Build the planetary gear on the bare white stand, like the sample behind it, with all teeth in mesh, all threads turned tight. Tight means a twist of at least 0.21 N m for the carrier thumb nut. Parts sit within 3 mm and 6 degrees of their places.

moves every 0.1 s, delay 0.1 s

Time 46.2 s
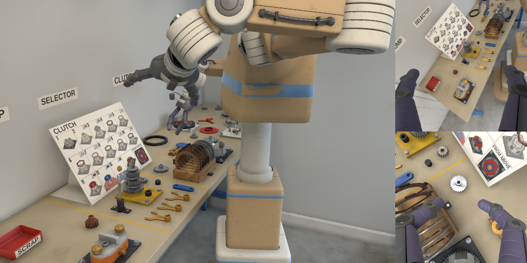C519 R474621606459587473446500584052t500465646i500534646e544567657 L484543441469554579594532515126t500575646i500426647e566505395

R462506449e447520463
R463509449
R464514450
R468526456
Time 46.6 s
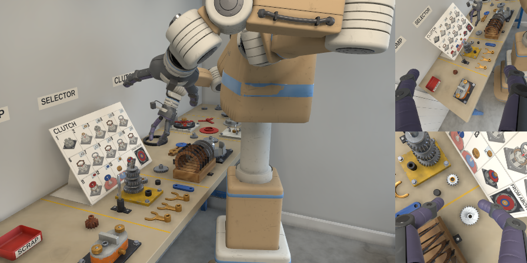C519 R457626584460588473445501584052t500465646i500534646e524575639 L484543441469554579594532515126t500575646i500426647e566505395

R474538463
R485543478
R495541492
R500533500
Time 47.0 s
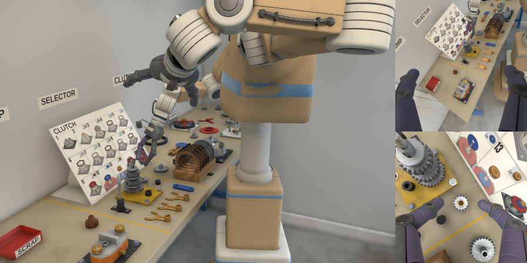C519 R449643572460588473445501584052t500465646i500534646e522580628 L484543441469553579594532515126t500575646i500426647e566505395

R501520503
R501509502
R501502501500500501500
hold
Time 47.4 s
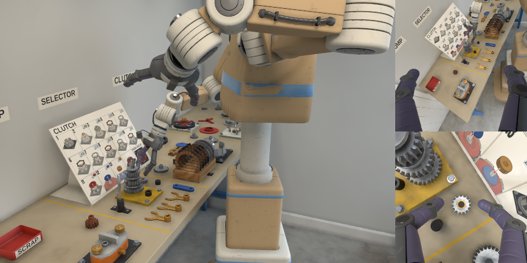C519 R449649572460587473445500584052t500465646i500534646e523581627 L484543441469553579594532515126t500575646i500426647e566505395

hold
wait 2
R502499502
hold
R502498501
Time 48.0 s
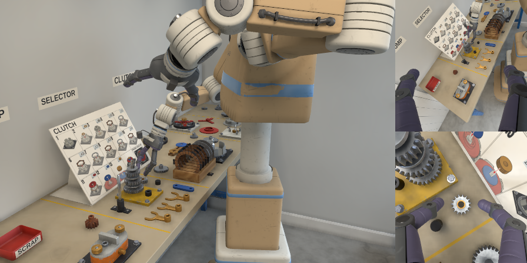C519 R449649573459587473445500584052t500465646i500534646e523581628 L484543441469553579594532515126t500575646i500426647e566505395

hold
hold
R501499501
R501500501
R501503501500501500500
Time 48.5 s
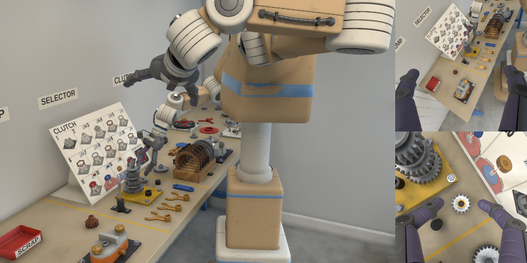C519 R449649573459587473445500584052t500465646i500534646e523581628 L484543441469553579594532515126t500575646i500426647e566505395

R501507500500503500500
R500511500500508500500
R499514500500510500500
R500516501501508500500
